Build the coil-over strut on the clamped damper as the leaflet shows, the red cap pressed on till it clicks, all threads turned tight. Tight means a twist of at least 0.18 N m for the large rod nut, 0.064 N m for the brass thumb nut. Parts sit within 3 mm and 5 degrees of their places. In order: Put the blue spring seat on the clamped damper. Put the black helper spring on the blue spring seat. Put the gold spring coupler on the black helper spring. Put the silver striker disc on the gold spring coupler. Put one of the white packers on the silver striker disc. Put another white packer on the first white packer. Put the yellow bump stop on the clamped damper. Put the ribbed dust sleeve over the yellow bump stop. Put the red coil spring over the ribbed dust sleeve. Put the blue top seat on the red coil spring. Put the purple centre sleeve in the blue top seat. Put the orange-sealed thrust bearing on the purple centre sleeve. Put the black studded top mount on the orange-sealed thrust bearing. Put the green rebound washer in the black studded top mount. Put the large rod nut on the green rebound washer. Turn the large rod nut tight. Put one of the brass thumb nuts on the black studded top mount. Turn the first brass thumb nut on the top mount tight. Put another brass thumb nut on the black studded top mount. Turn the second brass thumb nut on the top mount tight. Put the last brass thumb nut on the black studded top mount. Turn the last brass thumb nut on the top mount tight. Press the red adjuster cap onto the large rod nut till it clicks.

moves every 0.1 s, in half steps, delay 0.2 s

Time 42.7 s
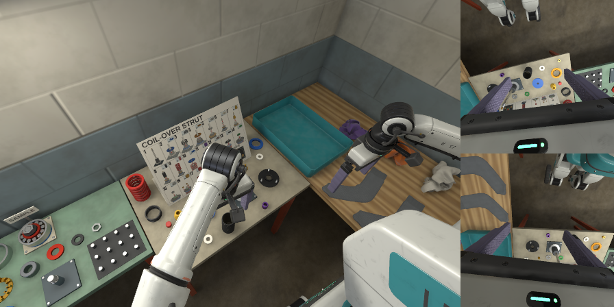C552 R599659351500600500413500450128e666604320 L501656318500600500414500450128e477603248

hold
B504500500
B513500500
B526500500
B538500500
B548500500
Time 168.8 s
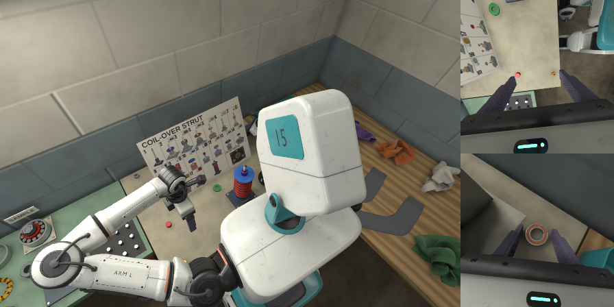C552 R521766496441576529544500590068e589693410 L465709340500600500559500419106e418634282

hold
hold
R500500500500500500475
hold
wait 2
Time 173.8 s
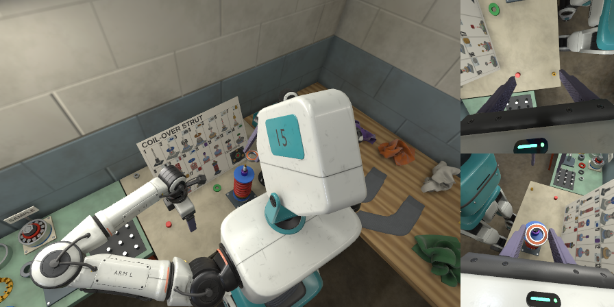C552 R526691396453575455430500572054e624674411 L465709340500600500559500419106e418634282

R483522483
R494530494
R499532497
R500534500
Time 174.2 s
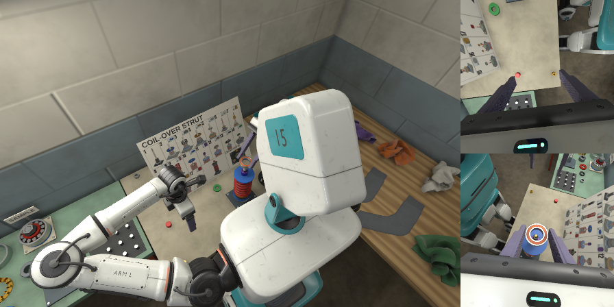C552 R521694390453575455430500572054e620676412 L465709340500600500559500419106e418634282

R500534500
R502536501
R502536501
R500538500e508506494
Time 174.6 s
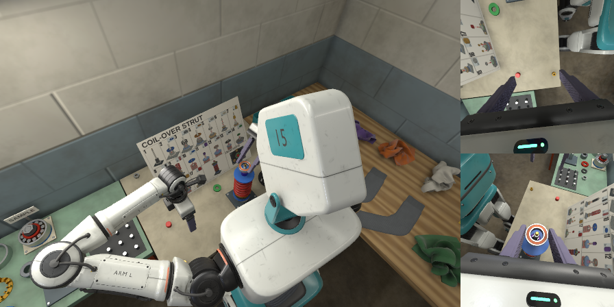C552 R521702390453575454430500572054e621679411 L465709340500600500559500419106e418634282

R500540500
R500536500
R500526500
R500514500
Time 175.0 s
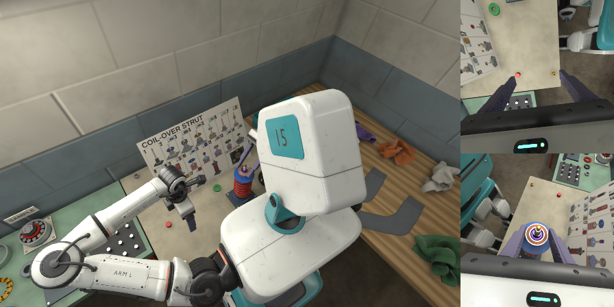C552 R521710390453575454430500572054e623681409 L465709340500600500559500419106e418634282

hold
R502500501
hold
R500500500501500498540
R500500500501500498540
R500500500500500500540
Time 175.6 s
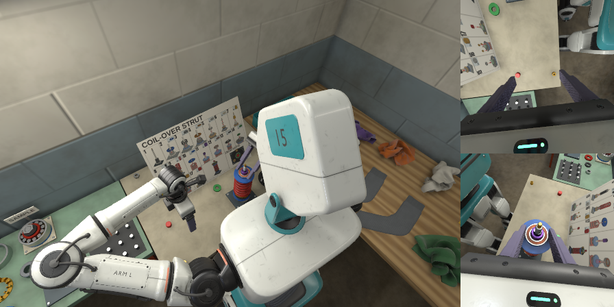C552 R521713390452575454430500572054e624683408 L465709340500600500559500419106e418634282

R500500500500500500540
R500500500500500500540
R500500500500500500540
R500500500500500500534
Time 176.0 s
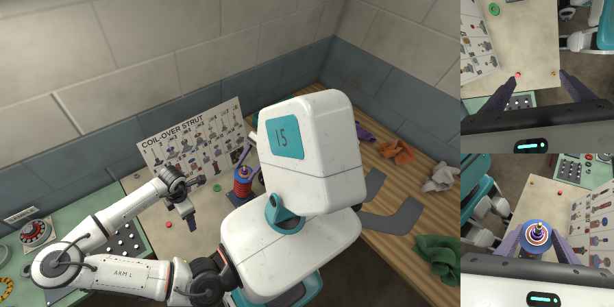C552 R521713390453576454431500572080e624682409 L465709340500600500559500419106e418634282

hold
hold
hold
R502498501
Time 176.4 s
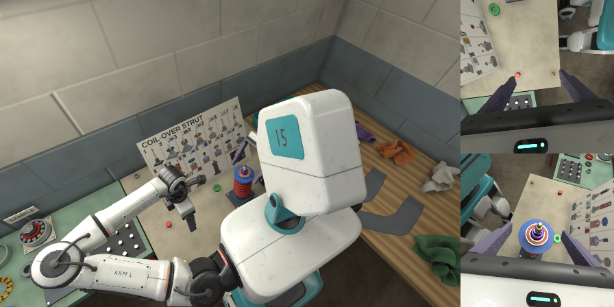C552 R521713390453576454431500572128e624682409 L465709340500600500559500419106e418634282

R509484510
R517472517
R521472520
R521478520503500499500
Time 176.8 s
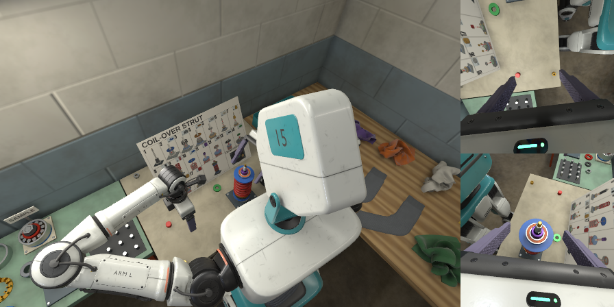C552 R522711392453576455431500572128e624682409 L465709340500600500559500419106e418634282

R524488523506502494500
R532502528510502491500
R551526541514500484500
R569548552521500478500
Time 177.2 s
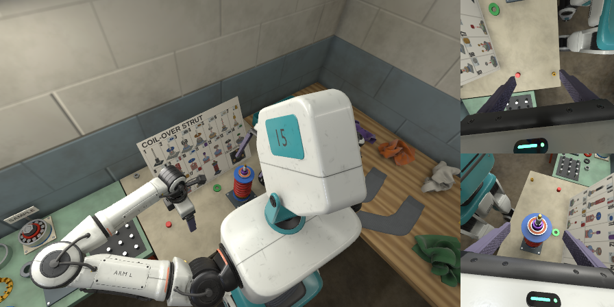C552 R527707396455578458431499572128e627679408 L465709340500600500559500419106e418634282

R574566554524500474500
R574576549524498474500
R569584545524498474500
R564586542524498474500
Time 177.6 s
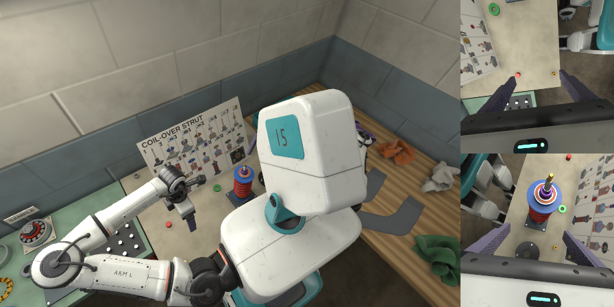C552 R542718407468590470431500572128e632676406 L466709340500600500559500419106e418634282

R557588537523496476500
R549586530523496478500
R535568521519496483500
R523548512513498488500
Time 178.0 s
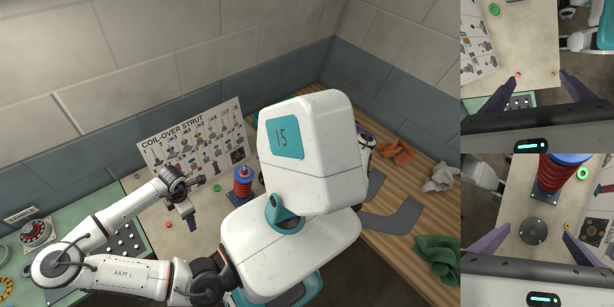C552 R555737416486598486429500570128e636678404 L465709340500600500559500419106e418634282

R514536507510498491500
R509532505509498493500
R507534505509498493500
R508536503508498490500
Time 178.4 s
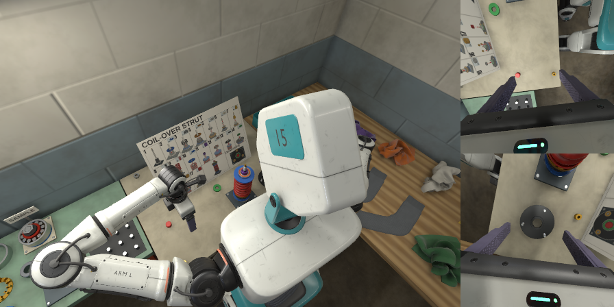C552 R560748419495600496428499569128e636680403 L465709340500600500559500419106e418634282

R505522504
R501508503503500499500
R500500500
hold
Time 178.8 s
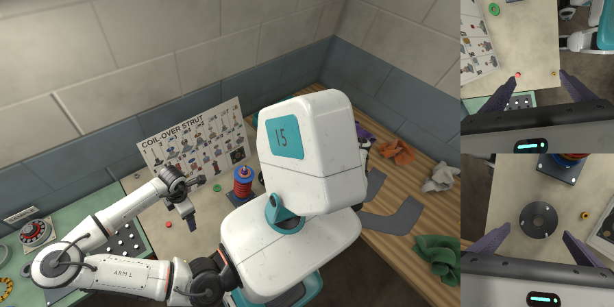C552 R561754419500600500427500568128e634683403 L465709340500600500559500419106e418634282

R498502499
R493516495
R488530492
R489536490
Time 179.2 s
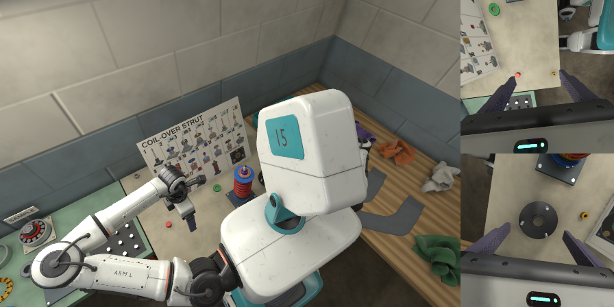C552 R561754419500600500427499568128e635683403 L465709340500600500559500419106e418634282

R493536495
R497534497
R498530499
R500526500
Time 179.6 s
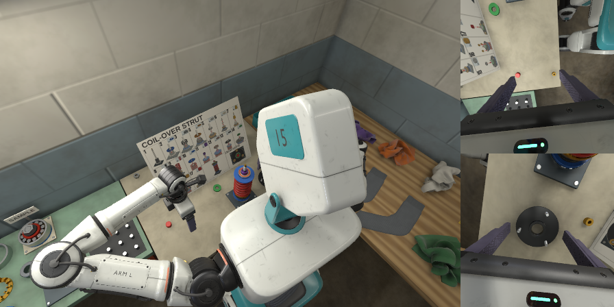C552 R559762418500600500427500568128e632686403 L465709340500600500559500419106e418634282

R502522501
R500512500
hold
hold
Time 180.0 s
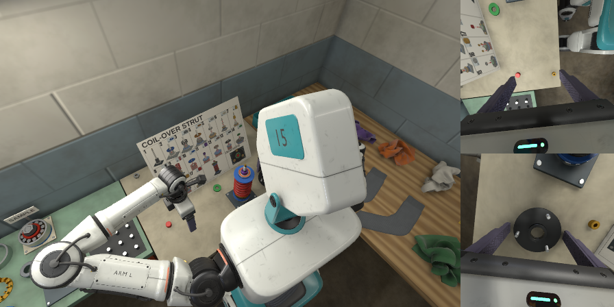C552 R559767418500600500427500568128e632688402 L465709340500600500559500419106e418634282

R500500500500500500472
hold
hold
hold
hold
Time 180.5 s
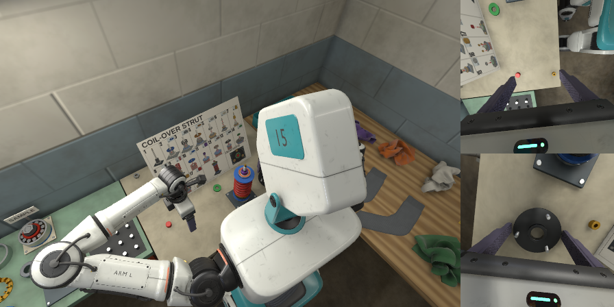C552 R559768418500600500427500568112e632688402 L465709340500600500559500419106e418634282

hold
R500496500
R500480500
R497458501500498500500e501478509
R492436506500490500500
R488424509500484500500
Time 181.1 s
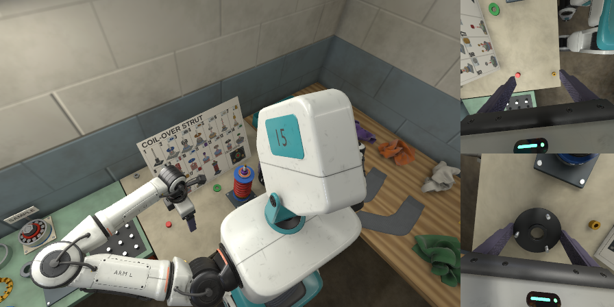C552 R559766417500600500427500568111e632688402 L465709340500600500559500419106e418634282

R488438511500484500500
R490458511500488500500
R489468513500490500500
R486464516500490500500
